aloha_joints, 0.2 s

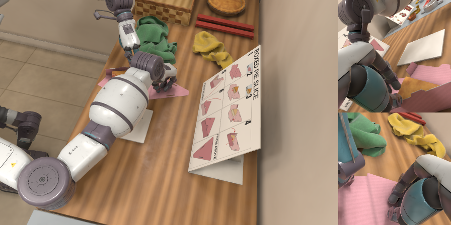R joints 119 29 -80 94 -107 63 -155, 811 64 21, -5 2 -100, 74 68 -2, 6, tips 21 45 152, 29 71 154, 6 71 153. L joints 130 65 -94 118 105 -36 -22, 690 133 72, 19 -25 -95, -37 88 -30, 8, tips 22 -46 152, 30 -74 155, 6 -75 154. Torso joints 291. Camera 756 -633 857, 9 56 -82, 99 0 10
[2.268, 1.129, -1.636, 2.055, 1.839, -0.628, -0.379, 0.07, 0.022, -0.046, 0.152, 0.030, -0.074, 0.155, 0.006, -0.075, 0.154, 2.075, 0.510, -1.399, 1.644, -1.865, 1.096, -2.710, 0.05, 0.021, 0.045, 0.152, 0.029, 0.071, 0.154, 0.006, 0.071, 0.153, 0.291]

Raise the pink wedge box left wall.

[2.253, 1.126, -1.634, 2.050, 1.838, -0.619, -0.387, 0.07, 0.022, -0.045, 0.152, 0.030, -0.074, 0.155, 0.005, -0.074, 0.155, 2.057, 0.509, -1.408, 1.640, -1.876, 1.081, -2.709, 0.03, 0.022, 0.048, 0.152, 0.029, 0.070, 0.154, 0.006, 0.072, 0.154, 0.294]
